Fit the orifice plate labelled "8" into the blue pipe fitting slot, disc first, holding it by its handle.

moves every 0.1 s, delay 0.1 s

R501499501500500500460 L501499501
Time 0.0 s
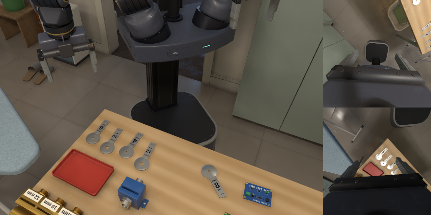C545 R440620400500600500594500535110e451528470 L565596426500600500406500465110e586526501

R507500498500497500460
R517502492499491501460
R529505485499485502460 L500500502
R539508480499479503460
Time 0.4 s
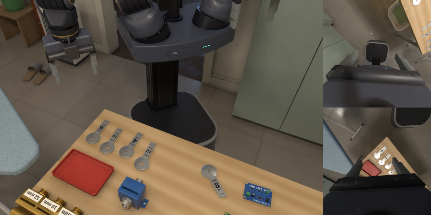C545 R444621397499600499590501543082e452528469 L565596426500600500406500465110e586526501

R544509476499475503471
R546509475498474503500
R545510476498474503500
R544510477498473503500
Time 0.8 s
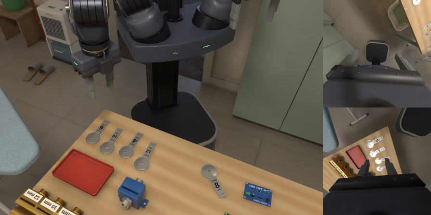C545 R463625386495600497569505572046e456531459 L565596426500600500406500465110e586526501

R545510476498472503500
R544510476498472504500
R542511477498472504500
R542511478498471503500
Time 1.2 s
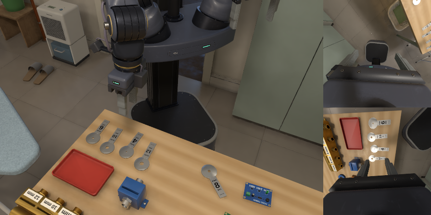C545 R481630375492599493534510594046e462536448 L565596426500600500406500465110e586526501

R539511479498471503500
R537511480498472503500
R536511481498472503500
R535511481498472503500
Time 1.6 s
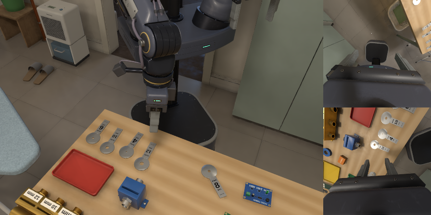C545 R497635365492599487492512599046e470543438 L565596426500600500406500465110e586526501

R532512482498472503500
R530512483498471504500
R530512485498471504500
R529511486498472503500
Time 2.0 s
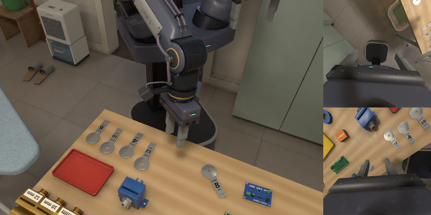C545 R511641357493598482451512586046e476550430 L565596426500600500406500465110e586526501

R527511486498472503500
R524512487498472503500
R523512488498471503500
R521512489498471503500
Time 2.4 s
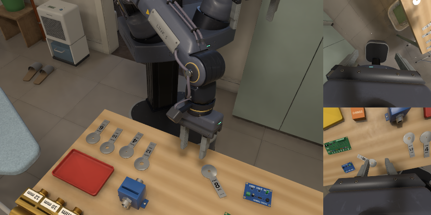C545 R522646351496597478420510559046e482558424 L565596426500600500406500465110e586526501

R520512490499471503500
R518513491498471503500
R516513493498472503500
R514512494498472503500
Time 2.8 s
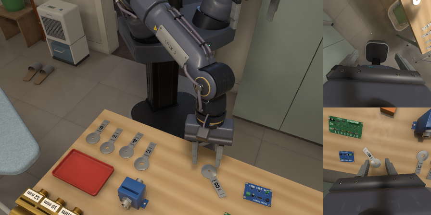C545 R530652346502597475402507520046e484567420 L565596426500600500406500465110e586526501

R513512494498471503500
R511512495498472504500
R510514496499476503500
R509515497499484502500
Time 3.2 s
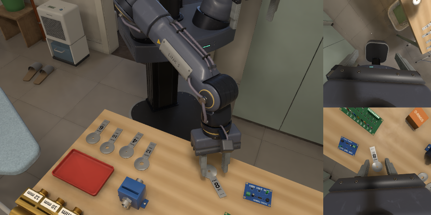C545 R535657343507597475402501478046e486574417 L565596426500600500406500465110e586526501

R506515498499491501500
R504515500
R501511500
hold
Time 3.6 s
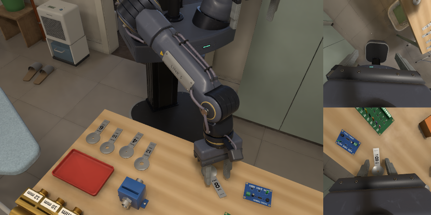C545 R537664342508597476406500467046e487580415 L565596426500600500406500465110e586526501

hold
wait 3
R500498502
hold
hold
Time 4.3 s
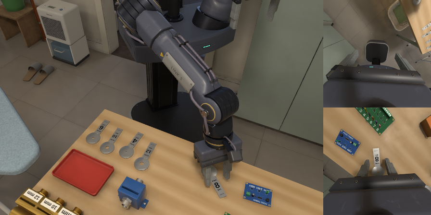C545 R537664342508597476406500467046e488580415 L565596426500600500406500465110e586526501

R500499501500500500496
R500503502
R501507502500500500492
R500509502
R500509502
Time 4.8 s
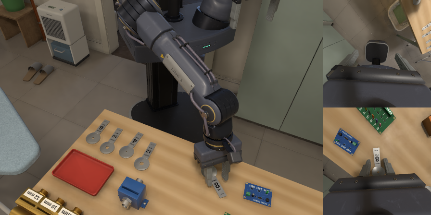C545 R538667342508597476406500467038e488581415 L565596426500600500406500465110e586526501

R500508502
R500505501
hold
hold
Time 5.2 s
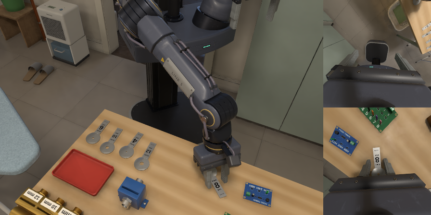C545 R538670343508597476406500467038e488583414 L565596426500600500406500465110e586526501

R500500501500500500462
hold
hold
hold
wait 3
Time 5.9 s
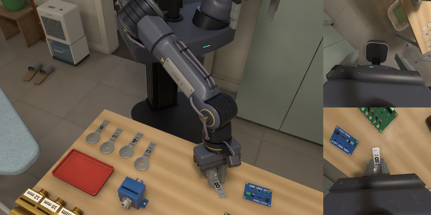C545 R538670343508597476406500467019e488583414 L565596426500600500406500465110e586526501

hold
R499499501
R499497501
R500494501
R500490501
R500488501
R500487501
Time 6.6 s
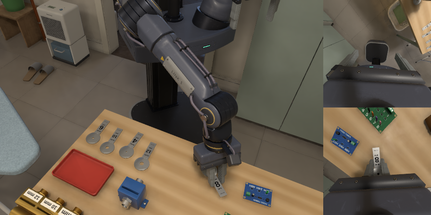C545 R537668343508597476405500467019e488582415 L565596426500600500406500465110e586526501

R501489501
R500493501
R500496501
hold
